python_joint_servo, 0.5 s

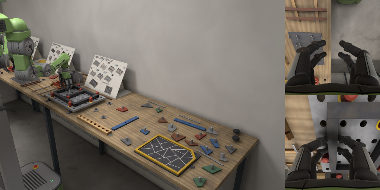R joints -29 0 66 30 140 120 -102, 488 32 56, -4 0 -100, 0 -100 0, 19, tips 19 -17 147, 18 19 146, -18 18 146, -18 -17 146. L joints 61 -21 85 50 61 -149 -2, 276 550 155, 0 0 -100, -100 3 0, 34, tips 19 25 146, 18 -25 147, -18 -25 147, -18 25 147. Torso joints 793. Base. Camera -581 -1716 873, 69 59 -41, 65 -76 0
right.servo_j([-0.499, -0.007, 1.152, 0.522, 2.449, 2.099, -1.783])
right.gripper.move(0.019)
right.move_thumb(0.019, -0.017, 0.147)
right.move_index(0.018, 0.019, 0.146)
right.move_middle(-0.018, 0.018, 0.146)
right.move_ring(-0.018, -0.017, 0.146)
left.servo_j([1.068, -0.367, 1.477, 0.868, 1.069, -2.604, -0.032])
left.gripper.move(0.034)
left.move_thumb(0.019, 0.025, 0.146)
left.move_index(0.018, -0.025, 0.147)
left.move_middle(-0.018, -0.025, 0.147)
left.move_ring(-0.018, 0.025, 0.147)
torso.move(0.793)
base.move(0.000, 0.000, 0.000)

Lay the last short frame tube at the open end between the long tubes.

right.servo_j([-0.498, -0.008, 1.156, 0.521, 2.448, 2.104, -1.787])
right.gripper.move(0.038)
right.move_thumb(0.019, -0.028, 0.147)
right.move_index(0.018, 0.028, 0.147)
right.move_middle(-0.018, 0.027, 0.147)
right.move_ring(-0.018, -0.028, 0.147)
left.move_thumb(0.019, 0.026, 0.146)
left.move_index(0.018, -0.026, 0.146)
left.move_middle(-0.018, -0.025, 0.146)
left.move_ring(-0.018, 0.024, 0.147)
